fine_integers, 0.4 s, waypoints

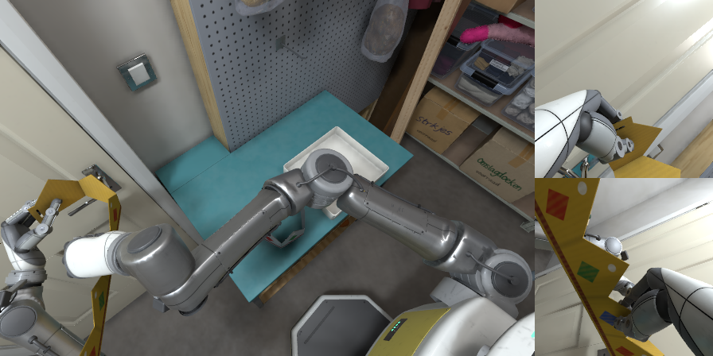R 667 292 399, 58 -4 -82, 46 84 28, 0, tips 17 43 134, 25 56 135, 7 55 134, -11 53 131. L 854 325 392, 21 -97 10, -95 -23 -22, 0, tips 17 -43 134, 25 -56 136, 6 -55 134, -11 -53 131. Camera 333 143 926, 36 -32 -88, -71 -71 -3
66741,29207,39930,7292,24273,1744,0,1732,4291,13372,2473,5575,13540,666,5531,13369,-1142,5327,13128,85399,32518,39249,11926,-12081,15841,0,1725,-4254,13380,2535,-5570,13564,602,-5510,13393,-1139,-5271,13123

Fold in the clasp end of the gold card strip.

66670,29215,40086,7336,24365,1800,48,1632,6090,12667,2181,4218,12971,640,5245,13218,-1131,5085,13014,84904,32772,39240,12269,-12006,16183,0,1128,-5975,12685,2247,-4454,13077,585,-5217,13226,-1164,-4897,12934
